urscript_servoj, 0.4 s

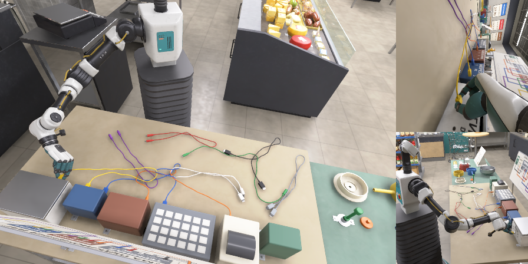R joints 18 55 71 88 -48 -104, 539 -580 51, 61 -35 -71, 50 87 0, 4, tips 16 33 124, 16 60 126, 6 45 62, -10 43 55, -22 42 50. Torso joints 328. Base. Camera 1145 -221 910, -61 26 -75, 32 95 7
servoj([0.3078, 0.9526, 1.2394, 1.5361, -0.8465, -1.8208])
rq_move(244)
set_thumb([0.016, 0.033, 0.124])
set_index([0.016, 0.060, 0.126])
set_middle([0.006, 0.045, 0.062])
set_ring([-0.010, 0.043, 0.055])
set_little([-0.022, 0.042, 0.050])
set_torso([0.328])
set_base([0.000, 0.000, 0.0000])

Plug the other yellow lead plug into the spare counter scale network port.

servoj([0.3602, 0.9308, 1.1870, 1.5198, -0.8773, -1.8511])
rq_move(255)
set_thumb([0.016, 0.049, 0.119])
set_index([0.019, 0.042, 0.120])
set_ring([-0.010, 0.043, 0.056])
set_base([0.000, 0.000, -0.0002])
